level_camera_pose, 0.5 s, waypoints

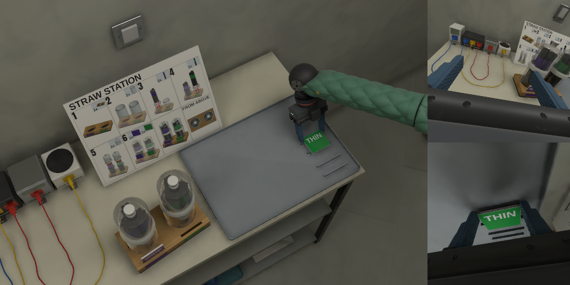R 287 1382 785, 21 90 -37, 87 0 49, 69. L -313 1162 114, -42 12 90, 90 -8 43, 110. Base. Camera 1407, -1 88 48, 100 2 0
R572846446521590463587500549069 L422791278458512590590492543110 B500500500

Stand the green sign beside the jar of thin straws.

R569839444518593467587500549056
